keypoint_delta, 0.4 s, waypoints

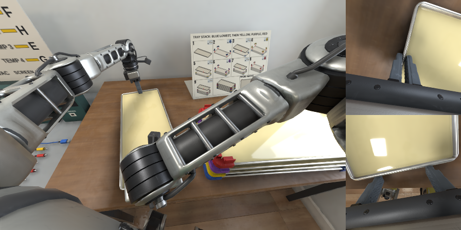R -45 379 99, -5 98 18, 96 0 28, 86. L -176 375 548, 13 99 -9, 28 -12 -95, 7. Base. Camera 1281, 0 71 70, 100 0 0

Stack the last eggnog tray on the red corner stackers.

R500491511491497510501499510 L507495494500498495504498481 B500500500
